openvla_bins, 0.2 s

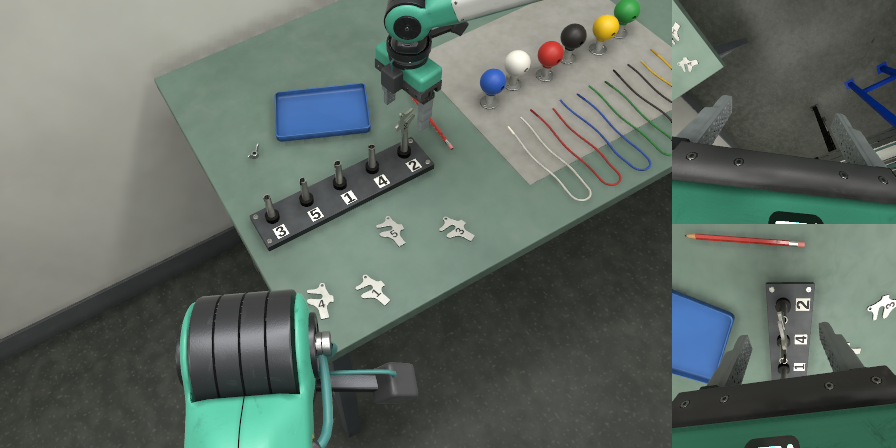R 122 -199 1067, 6 54 84, 62 63 -46, 75. L -37 191 557, 8 54 84, -20 83 -52, 110. Camera 937, -7 -54 -84

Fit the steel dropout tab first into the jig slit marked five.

128 129 131 129 130 127 150 128 128 128 128 128 128 255
